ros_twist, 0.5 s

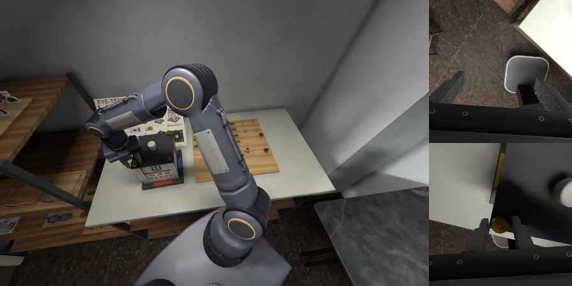R 494 -37 1042, 0 0 -100, -23 -97 0, 35. L 423 332 1174, 0 0 -100, 0 -100 0, 110. Base. Head -42 52. Camera 29 -49 1602, 46 -41 -79, -67 -74 0

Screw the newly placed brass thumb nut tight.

right_twist: {linear: {x: 0.000, y: -0.001, z: 0.000}, angular: {x: 0.00, y: 0.00, z: 1.43}}
right_gripper: {position: 0.017}
left_twist: {linear: {x: 0.000, y: 0.000, z: 0.000}, angular: {x: 0.00, y: 0.00, z: 0.00}}
left_gripper: {position: 0.110}
cmd_vel: {linear: {x: 0.000, y: 0.000}, angular: {z: 0.000}}
head: {pan: 0.00, tilt: 0.00}
